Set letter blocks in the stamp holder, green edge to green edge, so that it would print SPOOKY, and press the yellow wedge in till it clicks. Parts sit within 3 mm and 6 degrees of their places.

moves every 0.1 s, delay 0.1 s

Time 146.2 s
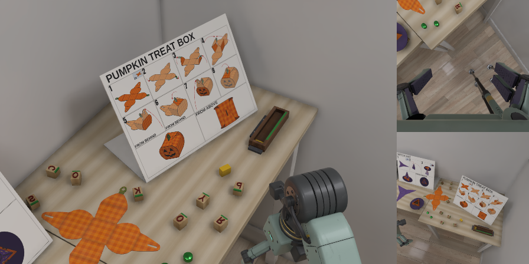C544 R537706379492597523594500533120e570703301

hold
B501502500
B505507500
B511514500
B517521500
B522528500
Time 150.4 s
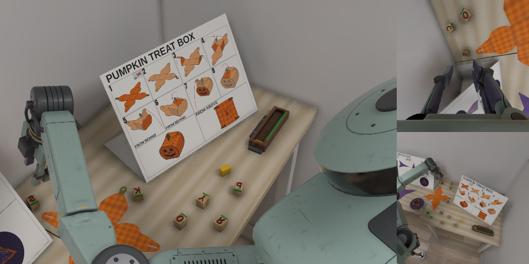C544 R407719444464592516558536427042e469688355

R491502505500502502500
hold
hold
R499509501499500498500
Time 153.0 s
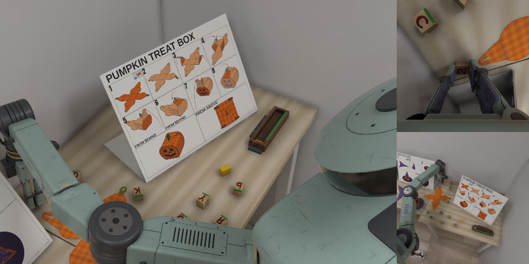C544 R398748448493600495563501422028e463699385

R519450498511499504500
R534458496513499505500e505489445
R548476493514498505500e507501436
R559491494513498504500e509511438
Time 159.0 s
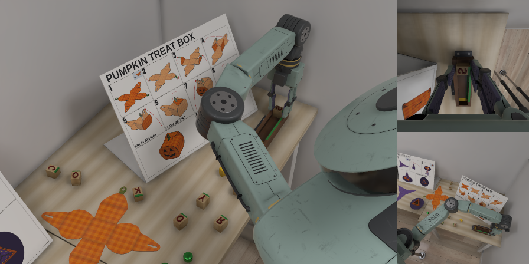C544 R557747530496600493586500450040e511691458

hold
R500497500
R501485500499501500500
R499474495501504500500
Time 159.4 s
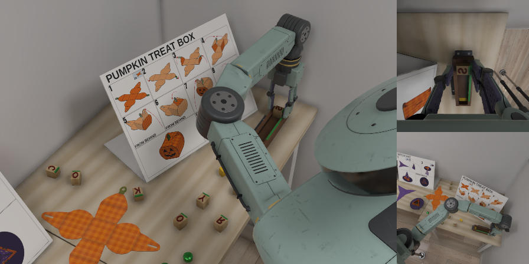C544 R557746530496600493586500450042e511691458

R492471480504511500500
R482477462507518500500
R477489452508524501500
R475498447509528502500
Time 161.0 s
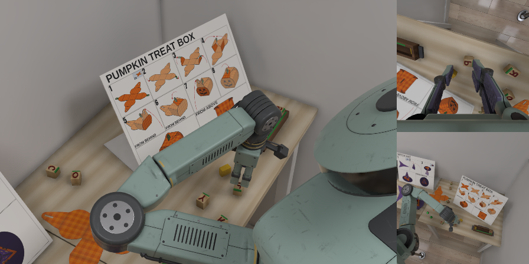C544 R526739459493597521472519406042e464693388

hold
R500501501499500499500
R499506501495500498500
R498513502490500497500
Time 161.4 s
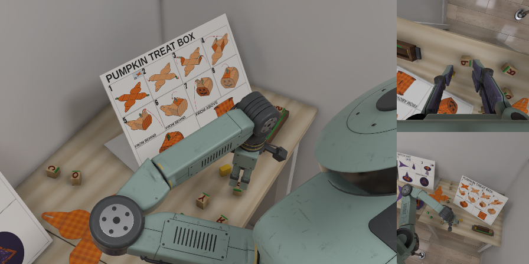C544 R526739458493598520471517406042e464694386

R497520503485500496500
R498523502485500495500
R499521501490500496500
R500515500
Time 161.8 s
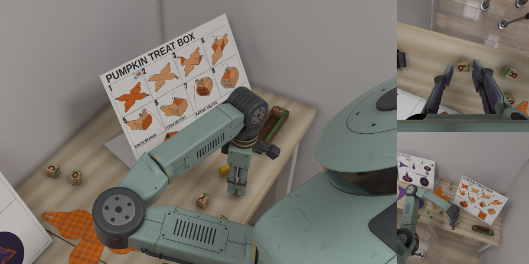C544 R525747459500600501472501404042e464697392

R500507500
hold
hold
R500500500500500500483
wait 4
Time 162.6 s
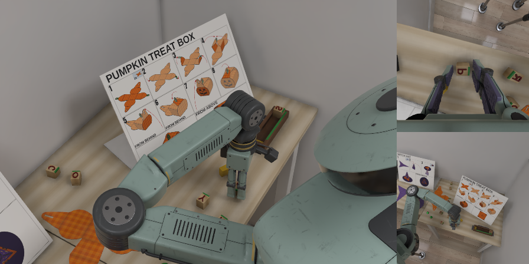C544 R525750459501600500472500404042e464699393

hold
hold
hold
hold
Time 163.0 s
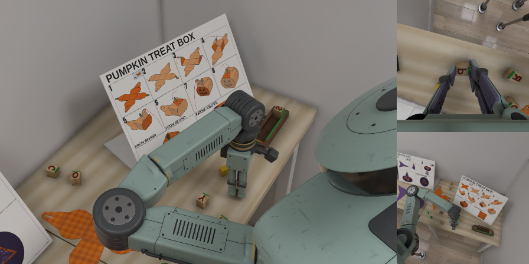C544 R525750459500600500472500404028e464699393

R500500500500500500494
hold
hold
R500497500
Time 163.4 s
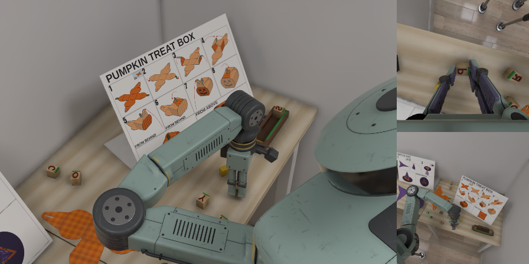C544 R525750459500600500472500404028e464699393

R500484501503499501500
R500470503508496501500
R506461514517488500500
R512461528525481499500
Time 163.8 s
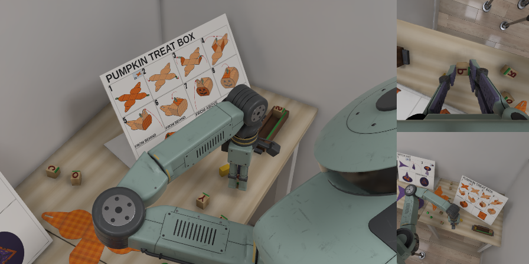C544 R525742460499600507476507403028e464696392

R519473543525475497500
R524486553521471494500e509487533
R526496558514468490500
R527499559508466487500
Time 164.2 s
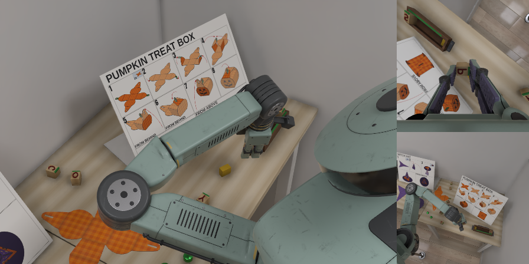C544 R533732478495593536512537408028e466689396

R528500560503464485500
R528501558499465485500
R527502558492466487500
R526504555484469489500
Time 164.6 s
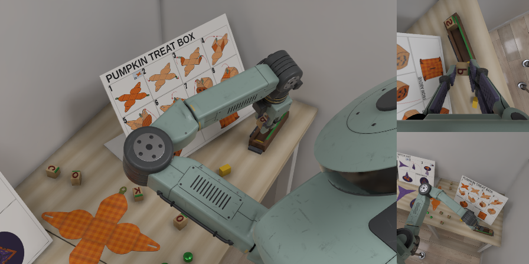C544 R544732502495593535561531427028e476684420

R524513550477473491500
R521522542474479494500
R513524525482487497500
R506521510
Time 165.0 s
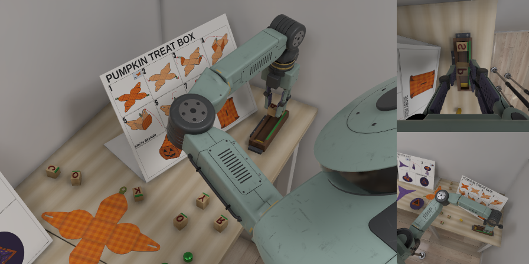C544 R553738521499600503585502448028e496686446

R500513501
R499506499
hold
hold
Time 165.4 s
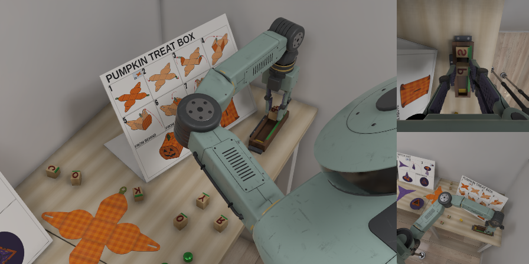C544 R553743522499600501587501450028e499689450

hold
R501502500499500499500
R501504500
R501505500
R500504501
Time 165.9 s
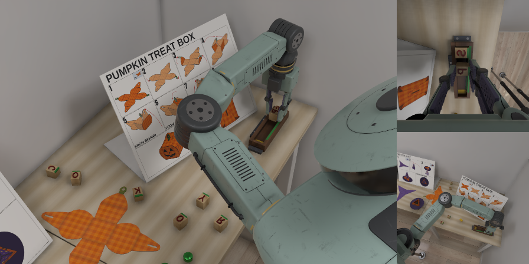C544 R553744522500600500587500450028e499690450

R499503501
hold
R499503500500501499500
R500504500
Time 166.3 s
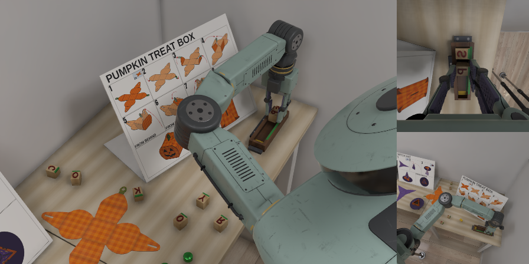C544 R553745522500600500587500450028e499690450

R500505500500502500500
R502505501
R502504502500502500500
R502502503
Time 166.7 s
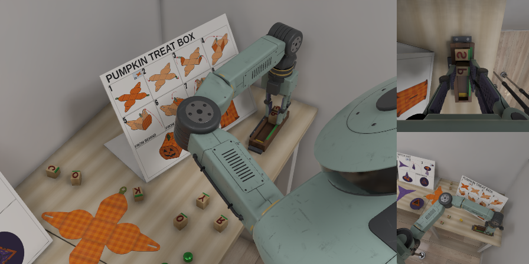C544 R553747523500600500585499448028e499691450

R502501504500499500500
R502500505500498500500
R502501506500498500500
R502501506500498500500
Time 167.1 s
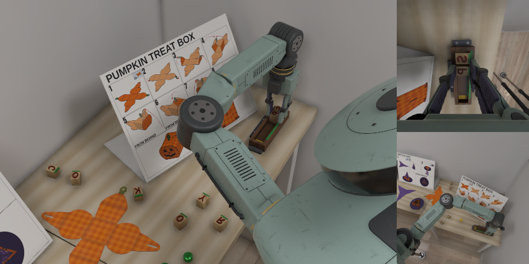C544 R554747524501600499586499449028e501692452

hold
hold
hold
R500501501500500500514
hold
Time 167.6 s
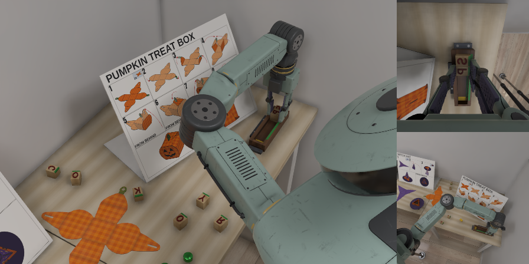C544 R555747525501600499587499450028e502692453

hold
hold
hold
hold
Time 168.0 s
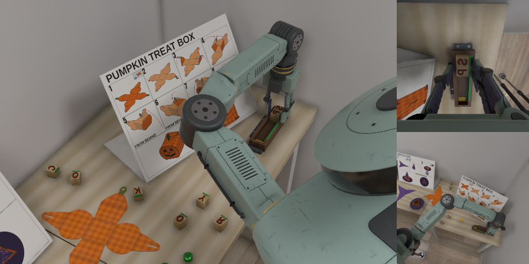C544 R555747526501600499587499450042e502692453

R500494499500499500500
R499479498501498501500
R491467493502494502500
R475463480504487503500e478479476
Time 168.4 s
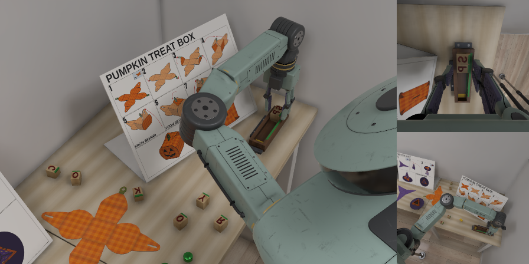C544 R554742525500600500588500452042e502690452

R459469468507480504500e463478461
R450480462509475504500e456480449
R447488459510471503500e456483443
R445495458510470502500
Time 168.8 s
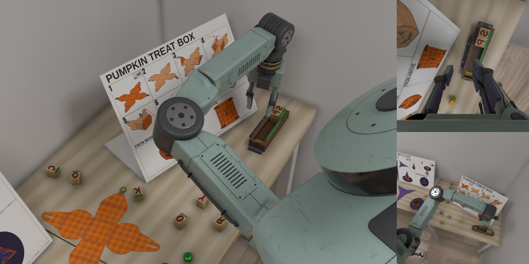C544 R538731512493599510597509479042e490681438

R444498458510470502500e462498439
R445500458509470501500e466511442
R444499458509468500500e471511440
R444499459509468499500e478506438
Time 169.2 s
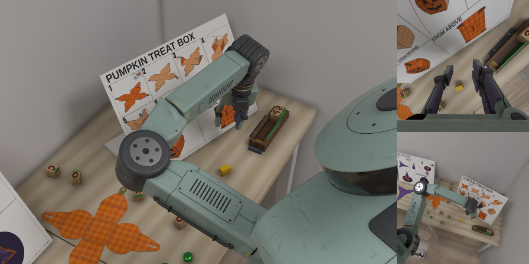C544 R516730495485597520597511523042e474680413

R445500459509469499500e484503437
R445501459508469499500e489503437
R444500459508469498500e494505438
R445499460508469498500e497508439
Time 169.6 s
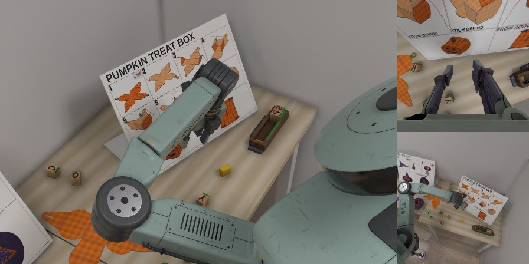C544 R491730476476594524574502567042e466683381

R443500461509469498500
R443501465509471498500
R442503472508473498500
R442505480507476498500
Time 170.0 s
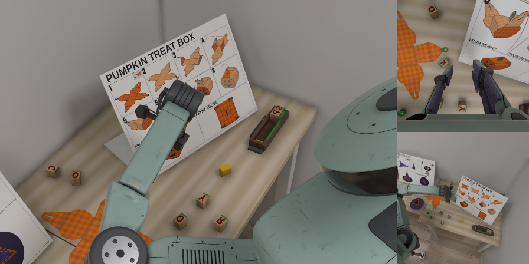C544 R470730463469592525544491589042e467687363

R445507491505480498500
R445510502505483498500
R443512510505485497500
R440514517504487497500
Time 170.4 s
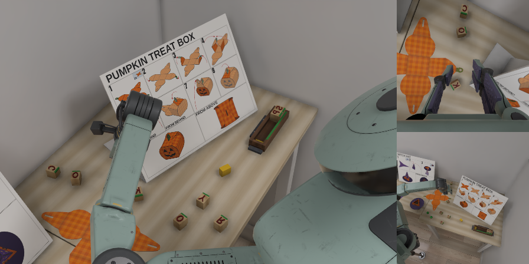C544 R448733460466591523517482597042e468691356

R442514520504488497500
R450511518504490498500
R463507512503493499500
R481503507
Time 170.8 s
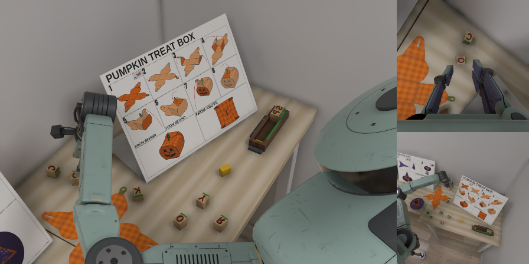C544 R425738466467592523500476597042e465696364

hold
R501499502
hold
hold
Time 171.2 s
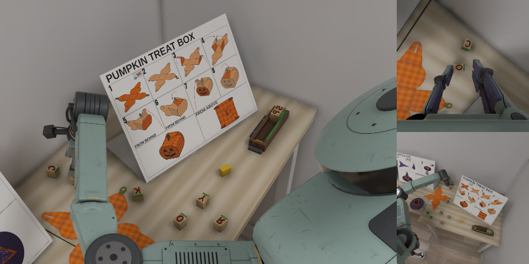C544 R422739467466591523499476597042e464697366

R499504501497500496500
R498509502493500490500
R497513503489500485500
R498514502488500482500
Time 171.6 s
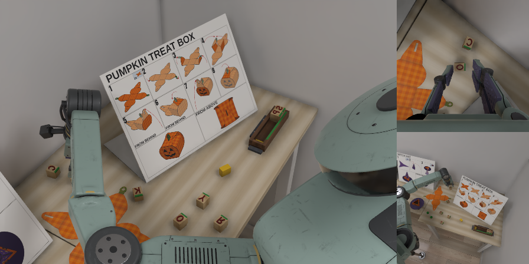C544 R422741467475595517497482598042e464697370

R498515502488501482500
R499517502489501484500
R499517502493500490500
R499514500
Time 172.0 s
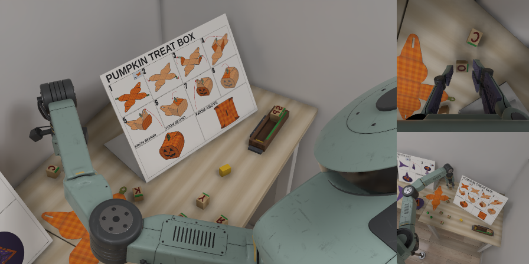C544 R421747468499600502496498600042e463698386

R499508499499500500500
R500503500
hold
hold
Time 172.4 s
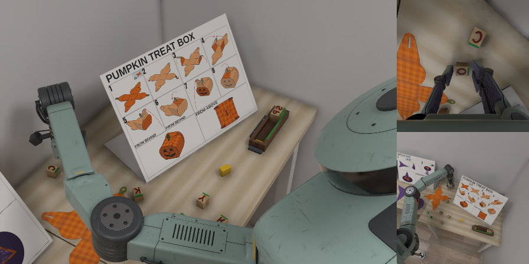C544 R421750468500600500496500600042e463700389

R500500500500500500483
hold
hold
hold
